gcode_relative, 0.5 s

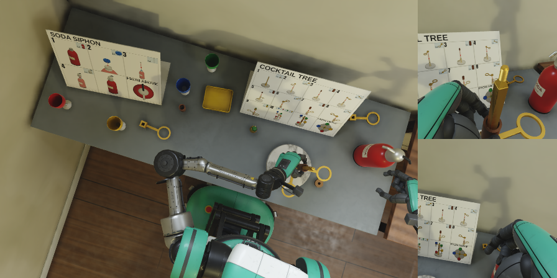R 458 -308 400, 7 46 -89, 99 -15 0, 24, tips 15 20 124, 16 74 125, 6 44 74, -10 40 66, -21 39 60. L 440 -101 236, -1 -66 -75, -100 1 0, 12, tips 15 -27 124, 15 -65 125, 7 -45 63, -10 -43 56, -22 -42 51. Base. Camera 368 242 1414, 6 1 -100, 29 -96 1

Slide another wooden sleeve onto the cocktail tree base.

T1 G91 G1 X8.3 Y-37.8 Z-20.3 A1.4 B-0.5 C-14.0 S24.2
T2 G91 G1 X0.0 Y0.0 Z0.0 A0.0 B0.0 C0.0 S0.0
